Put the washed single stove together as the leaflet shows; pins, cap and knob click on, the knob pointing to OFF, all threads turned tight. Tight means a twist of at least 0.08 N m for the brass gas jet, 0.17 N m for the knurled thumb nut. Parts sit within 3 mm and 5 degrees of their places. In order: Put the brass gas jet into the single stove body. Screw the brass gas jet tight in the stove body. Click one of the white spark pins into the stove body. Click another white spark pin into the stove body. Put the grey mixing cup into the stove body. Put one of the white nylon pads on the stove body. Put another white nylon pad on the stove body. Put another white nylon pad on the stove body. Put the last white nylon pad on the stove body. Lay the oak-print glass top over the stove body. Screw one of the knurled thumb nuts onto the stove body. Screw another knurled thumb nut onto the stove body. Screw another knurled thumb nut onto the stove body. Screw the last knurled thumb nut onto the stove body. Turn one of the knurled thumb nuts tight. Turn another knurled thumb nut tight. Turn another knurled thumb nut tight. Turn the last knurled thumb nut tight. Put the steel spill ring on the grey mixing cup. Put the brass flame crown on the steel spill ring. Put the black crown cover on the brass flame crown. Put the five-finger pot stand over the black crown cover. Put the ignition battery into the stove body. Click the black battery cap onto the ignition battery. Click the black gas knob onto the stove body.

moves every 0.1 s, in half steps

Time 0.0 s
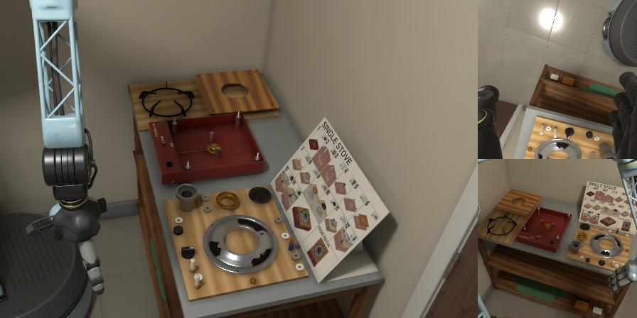C541 R431749443500600500448500585152t500408676i530590678m500590678r470590678e413583505

hold
R500498514
R500498538500496500500
R498498567498494502500
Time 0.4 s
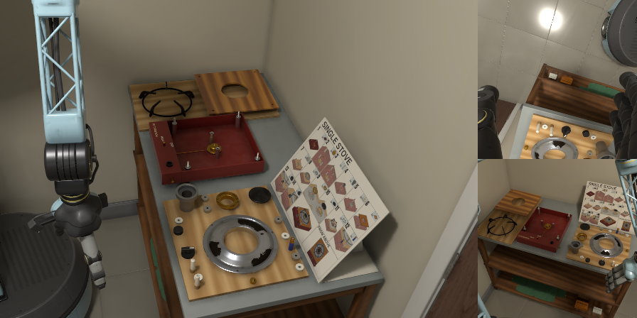C541 R430749449500600500446500584152t500408676i530590678m500590678r470590678e414582506

R498496593498494502500
R499494608498492502500e514458540
R498496614498490502500
R498496614500492502500
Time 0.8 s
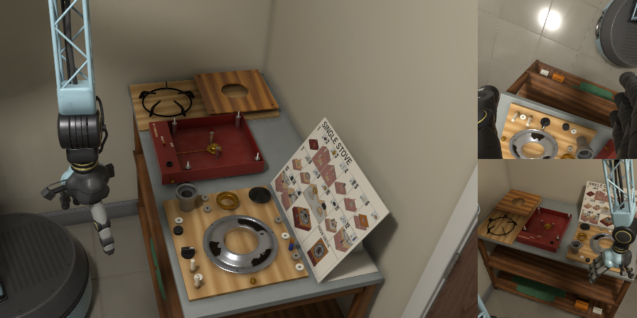C541 R430748472499600498441501581152t500408676i530590678m500590678r470590678e417573515

R498496616501492504500
R498496616499490504500
R498496616498490502500
R498496616500492502500
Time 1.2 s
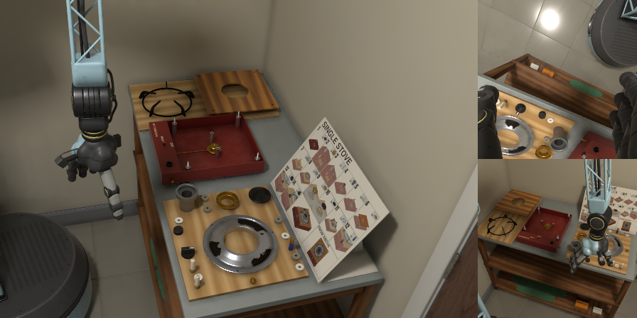C541 R429747498497600497436501577152t500408676i530590678m500590678r470590678e421567526

R498498616500492502500
R500496615498490502500
R498496616499492504500
R498496616501492504500
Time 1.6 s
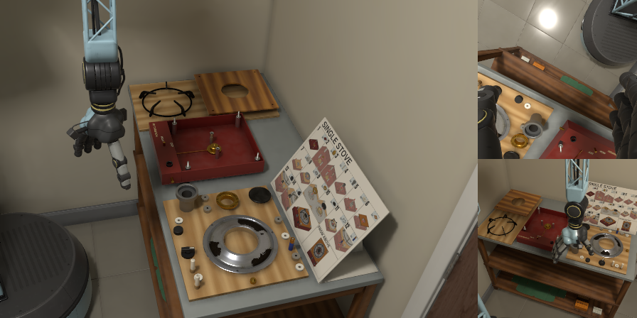C541 R429746523495600495431500572152t500408676i530590678m500590678r470590678e425563539

R498496616500490502500
R498496614498490502500
R498498616498492502500
R500498617498492502500
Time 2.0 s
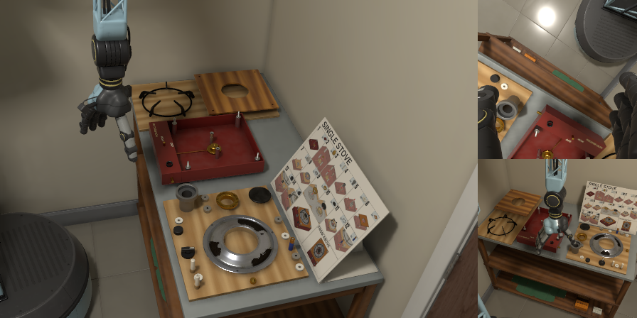C541 R428746548494600493426500567152t500408676i530590678m500590678r470590678e430561555

R498496616500490502500e516496603
R497496612500490502500e513496611
R497496612498492502500e508498616
R499496608498492502500e502498617
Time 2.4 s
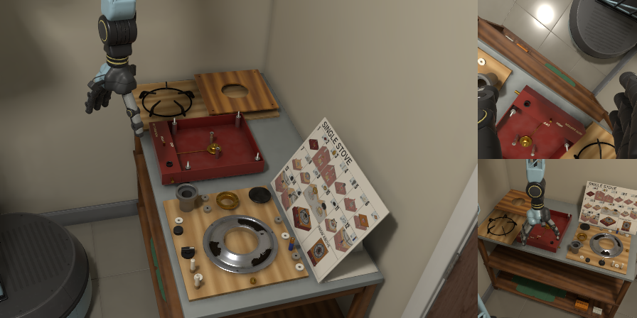C541 R428745573494599492422500562152t500408676i530590678m500590678r470590678e432560579

R497498598498492502500e496498616
R498498591498492500500e488500619
R498498587498494500500
R499496585498494502500
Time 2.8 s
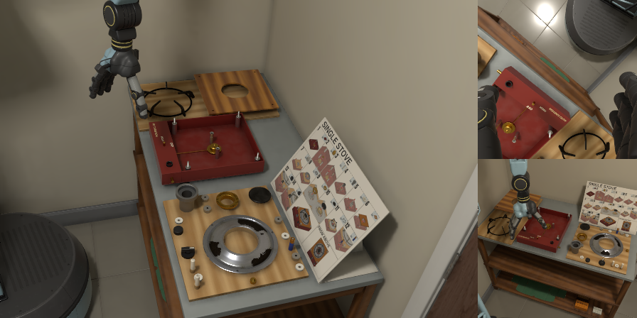C541 R427744592493599490419500558152t500408676i530590678m500590678r470590678e430560605

R499496585500492502500
R497496585500492500500e464502607
R497498585498494500500e458502608
R498498589498494500500e451506611
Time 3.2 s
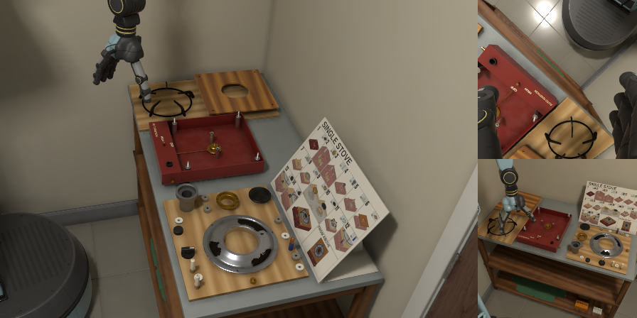C541 R427744611493599489416500554152t500408676i530590678m500590678r470590678e421561630

R498498589498492500500e442508610
R498496589498492502500e436510609
R500496589498492502500e431512604
R498496591498492500500e426514599
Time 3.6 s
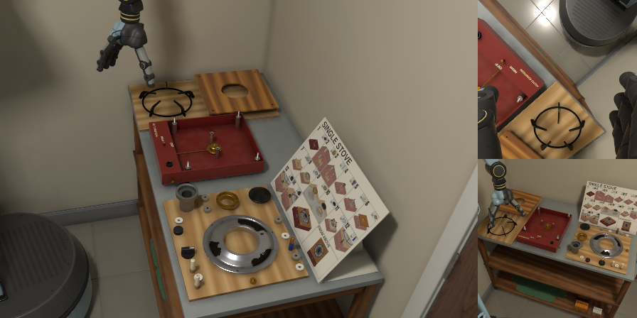C541 R427743631492599488413499549152t500408676i530590678m500590678r470590678e408563654

R497498596498492500500e423516593
R497496600498492500500e419518590
R498496602498492500500e418522584
R498496606498492500500e420522573
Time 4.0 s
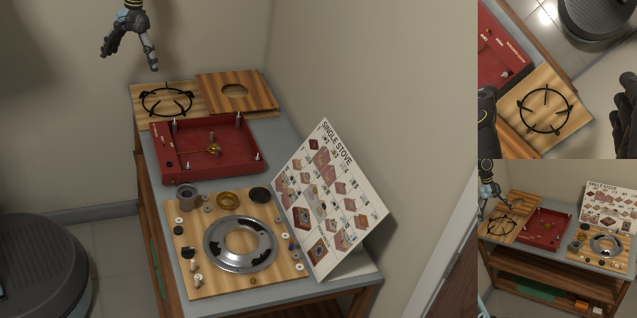C541 R426742653493599486410500543152t500408676i530590678m500590678r470590678e390566674

R497498598498492500500e430524560
R498498577498494500500e444520545
R500498551498496500500e468512525
R501500522e485504510
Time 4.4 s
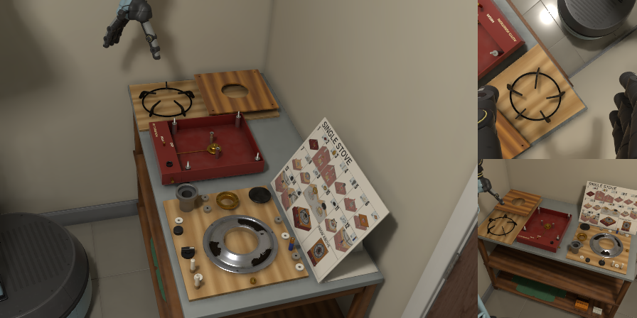C541 R425742668493598483408500540152t500408676i530590678m500590678r470590678e377571684

R501500504e496500503
Re502498498
hold
B500500499
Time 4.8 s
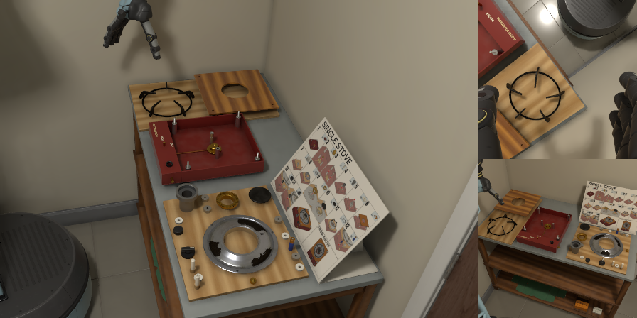C541 R425742668493598484408500540152t500408676i530590678m500590678r470590678e377571684

B500500496
B500500490
B500500483
B500500477
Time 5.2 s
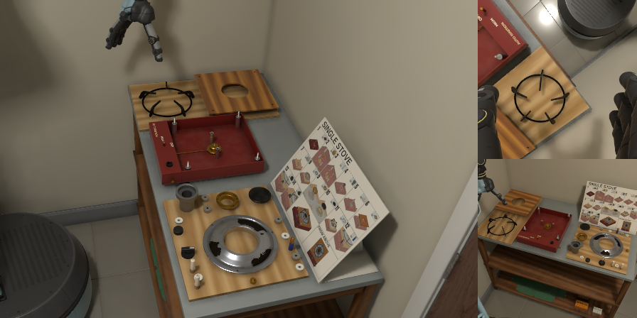C541 R429742664492598484410500543152t500408676i530590678m500590678r470590678e380571682

R502500498 B500500472
B500500466
B500500461
B500500456
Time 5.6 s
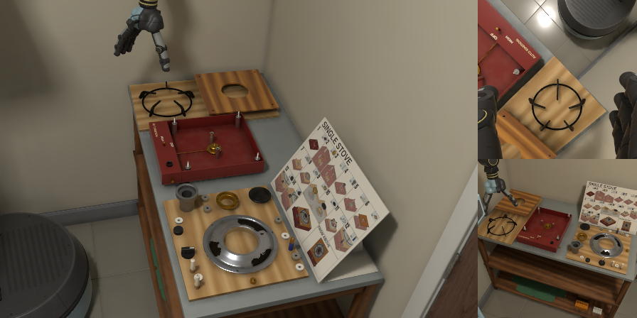C541 R438742650491598485415500553152t500408676i530590678m500590678r470590678e391571674

R502500498 B500500451
B500500446
B500500441
B500500437
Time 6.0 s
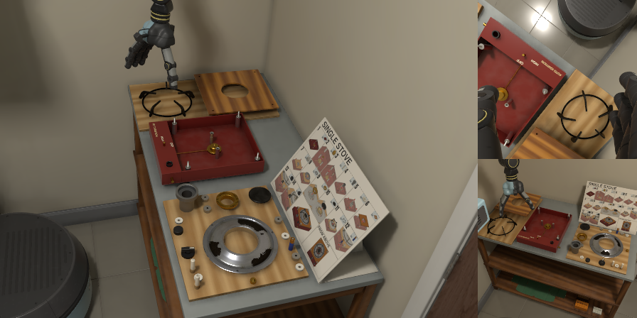C541 R449742626488598487425500566152t500408676i530590678m500590678r470590678e406571659

B500500434
B500500431
B500500428
R500500498 B500500426
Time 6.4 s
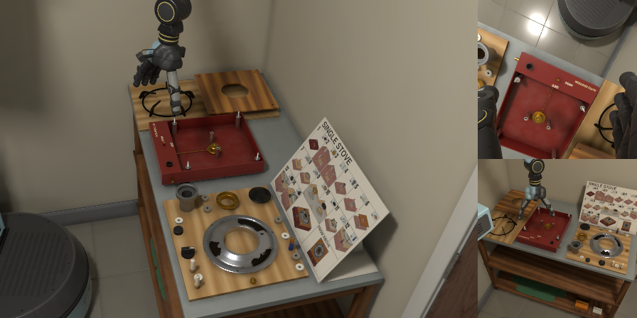C541 R457742594485598489441500581152t500408676i530590678m500590678r470590678e421571636

B500500424
B500500422
B500500420
B500500420
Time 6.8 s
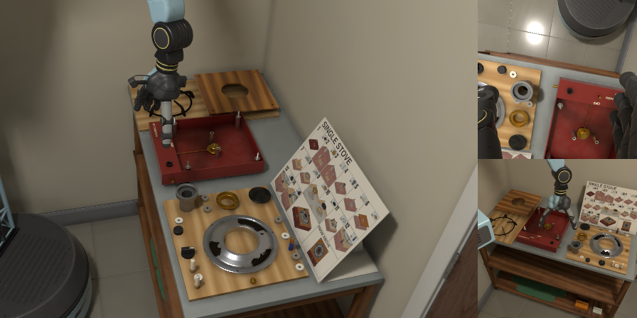C541 R457742558483598493462500592152t500408676i530590678m500590678r470590678e433571607

B500500420
B500500420
B500500420
B500500422
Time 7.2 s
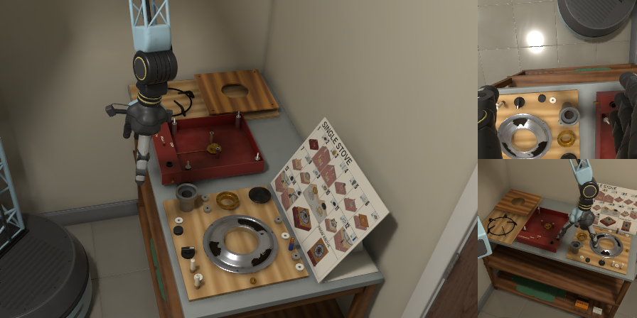C541 R449742521482598498485500599152t500408676i530590678m500590678r470590678e437571575

B500500424
B500500425
B500500428
B500500431
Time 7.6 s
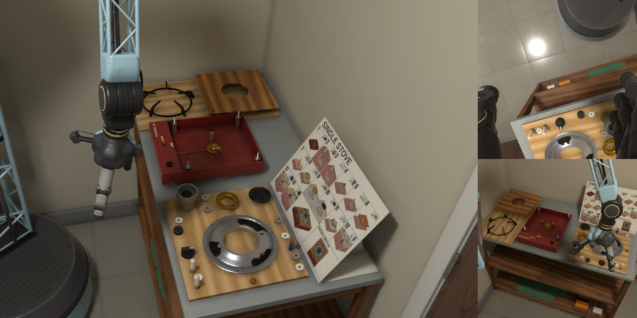C541 R434742491482598502508500600152t500408676i530590678m500590678r470590678e434571545

B500500434
B500500437
B500500442
B500500447
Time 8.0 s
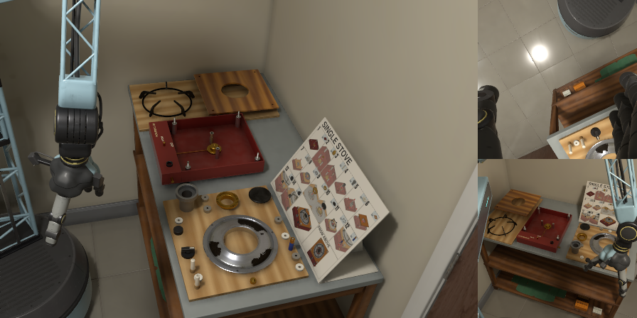C541 R416742468483598505526500597152t500408676i530590678m500590678r470590678e426571521

B500500451
R500500502 B500500455
B500500461
B500500467
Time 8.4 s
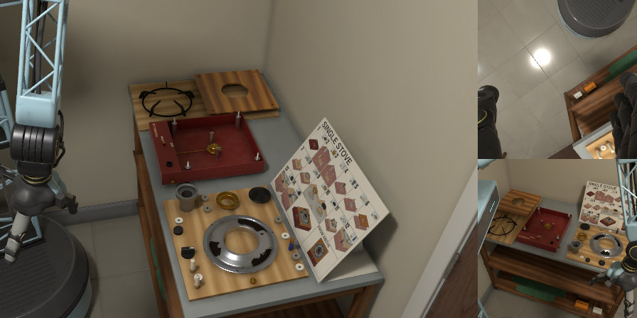C541 R401742455484598507538500592152t500408676i530590678m500590678r470590678e418571505

R502498502 B500500472
B500500477
B500500484
B500500490
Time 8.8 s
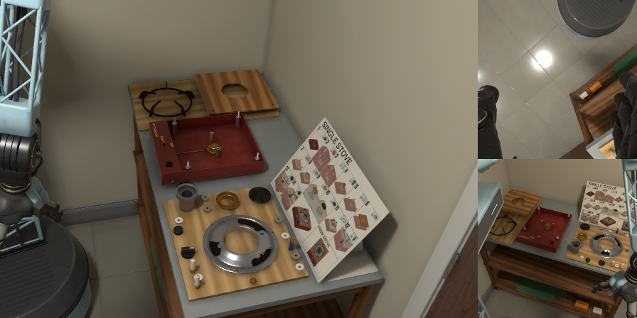C541 R394742449484598508544500590152t500408676i530590678m500590678r470590678e413571498

R500500502
B503500504
B508500515
B514500527
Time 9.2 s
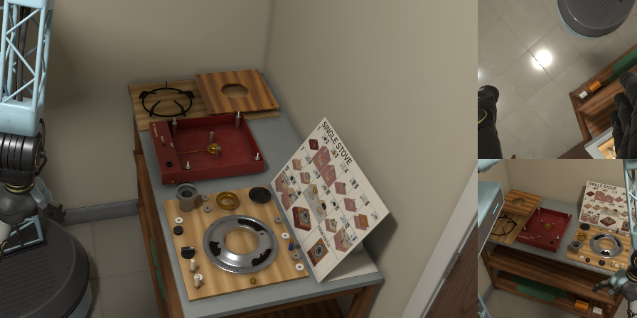C541 R398742450484598508542500591152t500408676i530590678m500590678r470590678e414571497

R504502499 B519501537
B524501547
R502500502 B529501554
B533502561
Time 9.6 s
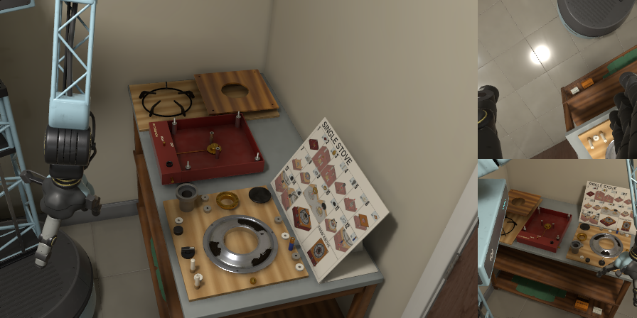C541 R422742456483598505528500596152t500408676i530590678m500590678r470590678e429571504

B536502568
R502500502 B538502570
B539503572
B538503573
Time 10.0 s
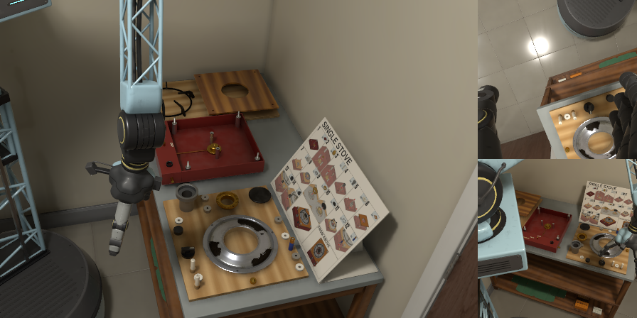C541 R455742470482598501506500600152t500408676i530590678m500590678r470590678e450571519

B537503570
B536502566
B534502561
B530502555
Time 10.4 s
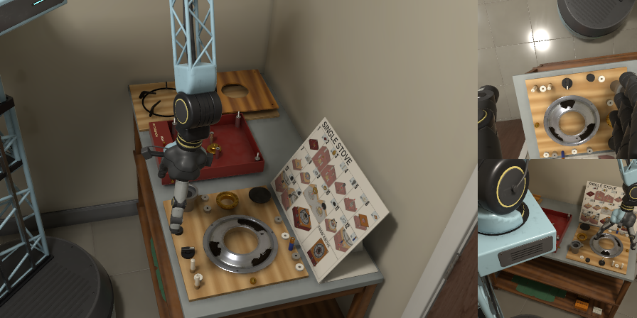C541 R481742489482598498487500599152t500408676i530590678m500590678r470590678e468571537

B525501547
R496498501 B520501537
B514501527
B508501516
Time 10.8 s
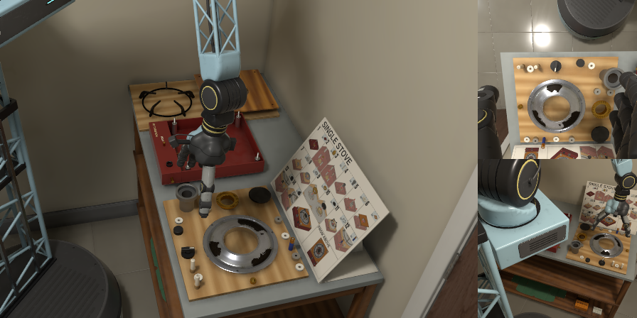C541 R493742500482598496477500597152t500408676i530590678m500590678r470590678e476571549

R497500496
hold
hold
hold
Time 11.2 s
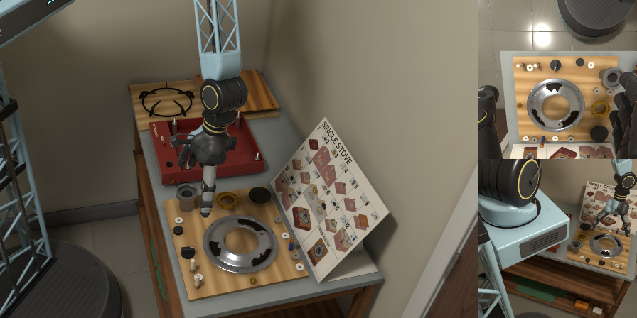C541 R493742500483598496476500597152t500408676i530590678m500590678r470590678e476571549

B500500500
hold
hold
Re496502503
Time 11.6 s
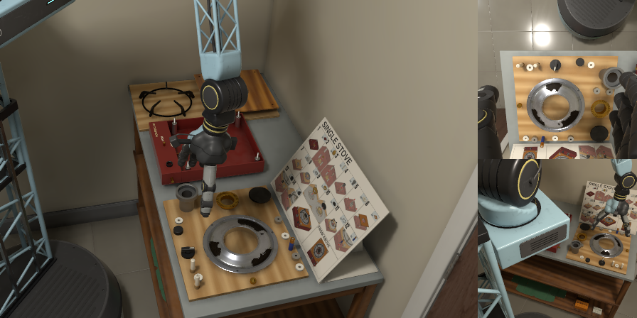C541 R493742500483598496476500597152t500408676i530590678m500590678r470590678e476571549

R500498500
Re493502505
Re493504505
Re491506507
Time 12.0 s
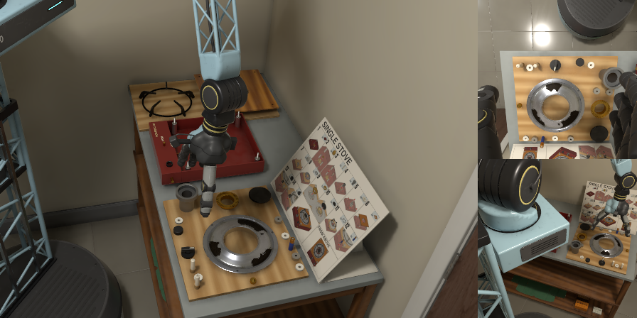C541 R493742501483598496476500597152t500408676i530590678m500590678r470590678e475572550

Re491504507
Re489508510
Re487508510
Re485508510
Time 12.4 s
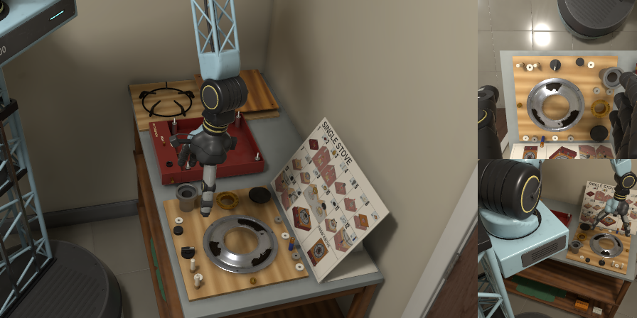C541 R493742501483598496476500597152t500408676i530590678m500590678r470590678e472573551

Re485508510
Re485510510
Re483510511
Re481512511
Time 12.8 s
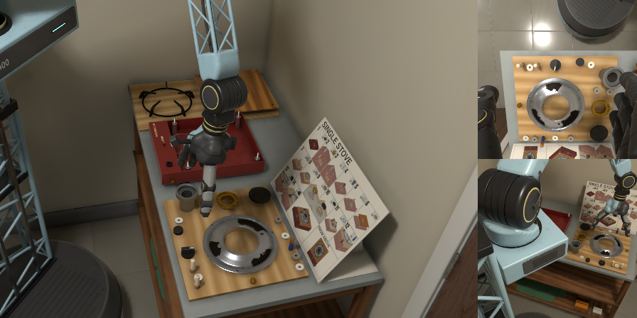C541 R493742501483598496476500597152t500408676i530590678m500590678r470590678e469575553

R500498500e481512511
Re481512511
Re481514511
Re481516511
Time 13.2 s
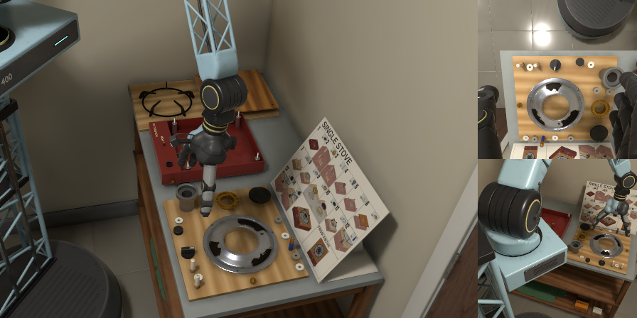C541 R493742501483598496476500597152t500408676i530590678m500590678r470590678e465578555

Re481514511
Re481516509
Re481516509
Re481516509
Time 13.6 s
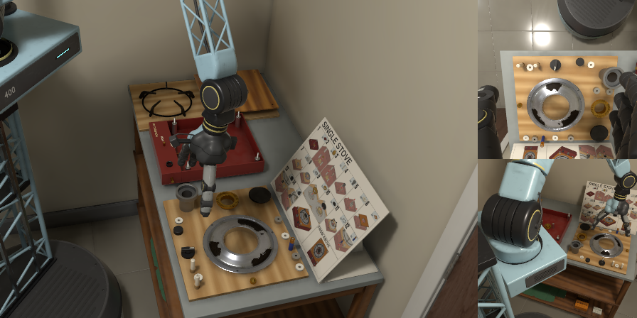C541 R493742501483598496476500597152t500408676i530590678m500590678r470590678e461581557

R500500500e481516509
Re481516507
Re481516507
Re481516507
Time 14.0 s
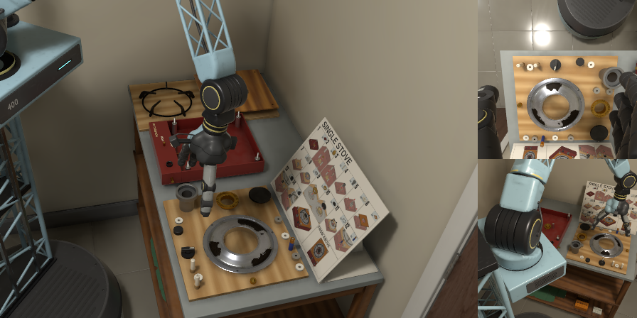C541 R493742500483598496476500597152t500408676i530590678m500590678r470590678e456584559

Re481518507
Re481516507
Re485514504
R500502500e488512504
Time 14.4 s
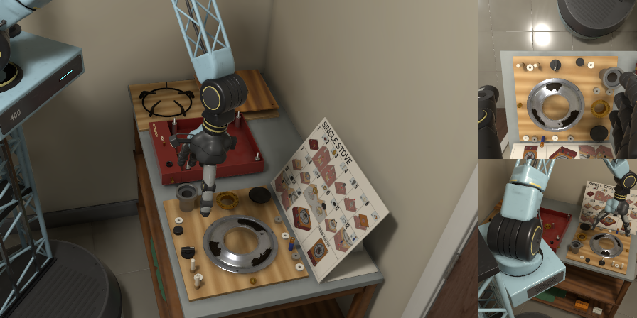C541 R493741500483598496476500597152t500408676i530590678m500590678r470590678e452587560

R500502500e492510503
Re494508503
hold
hold
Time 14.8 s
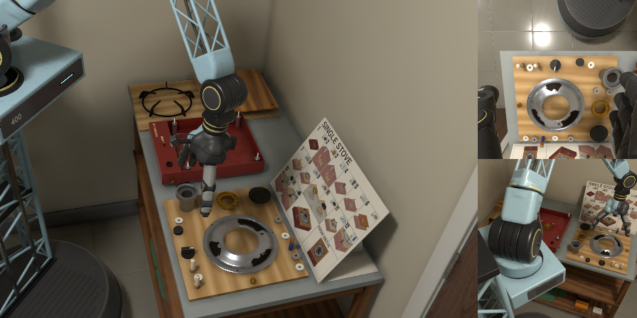C541 R493742501483598496476500597152t500408676i530590678m500590678r470590678e450588560

Re498504500
hold
hold
hold
hold
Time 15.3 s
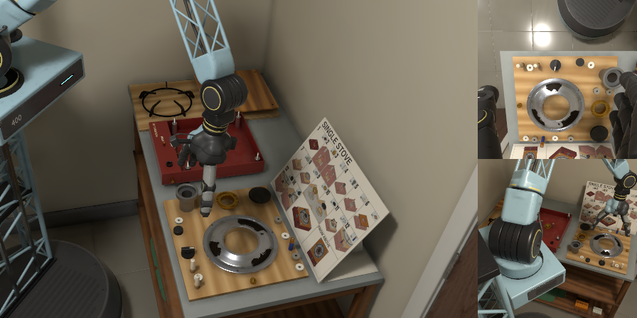C541 R493742501483598496476500597152t500408676i530590678m500590678r470590678e450589560

hold
hold
Re496502501
Re492504501
Re490506502
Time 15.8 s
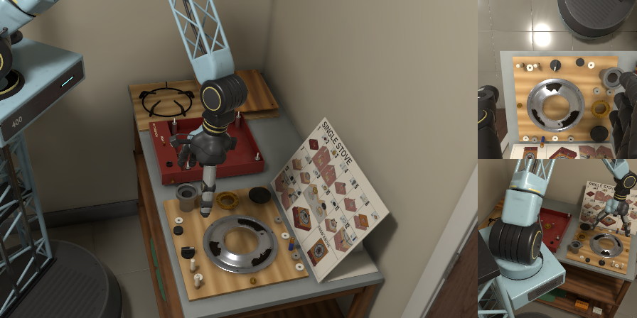C541 R493742500483598496476500597152t500408676i530590678m500590678r470590678e449589560

R500498500e488508502
Re486510504
Re486512504
Re485514504
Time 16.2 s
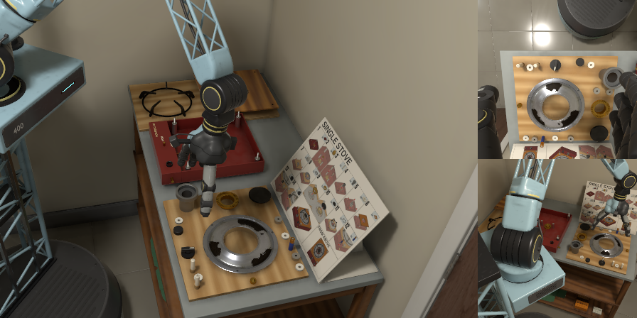C541 R493742501483598496476500597152t500408676i530590678m500590678r470590678e447591561

R500498500e482514503
Re480516503
Re480518503
Re478520503
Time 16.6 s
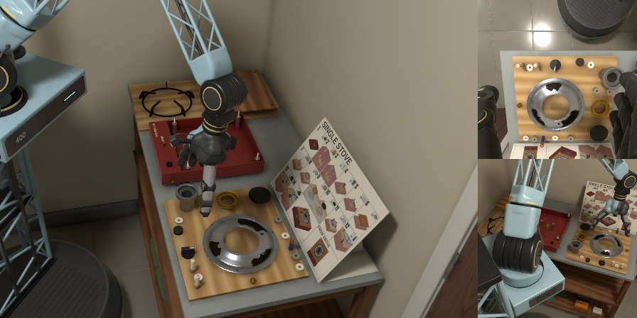C541 R493742501483598496476500597152t500408676i530590678m500590678r470590678e442595561

Re478520501
Re478522501
Re478522501
Re478522501
